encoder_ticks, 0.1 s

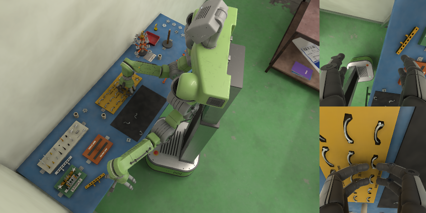R joints -16 -11 29 89 145 127 -15, 437 -53 14, 4 19 -98, -98 20 0, 13, tips 18 -15 131, 18 15 131, -18 15 130, -18 -15 130. L joints 57 -22 79 53 123 144 -125, 297 532 129, 0 0 -100, 98 -18 0, 126, tips 18 74 147, 18 -74 147, -18 -74 147, -18 74 147. Torso joints 736. Base. Camera 150 791 1505, 2 -47 -88, -97 -21 9
1870,1928,2375,3059,3697,3493,1873,13,18,-15,131,18,15,131,-18,15,130,-18,-15,130,2698,1803,2952,2654,3445,3691,631,126,18,74,147,18,-74,147,-18,-74,147,-18,74,147,736,0,0,2048

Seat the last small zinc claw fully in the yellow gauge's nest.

1870,1928,2371,3059,3701,3484,1878,14,18,-15,131,18,15,130,-18,15,130,-18,-15,130,2698,1803,2952,2654,3446,3691,631,126,18,74,147,18,-74,147,-18,-74,147,-18,74,147,736,0,0,2048
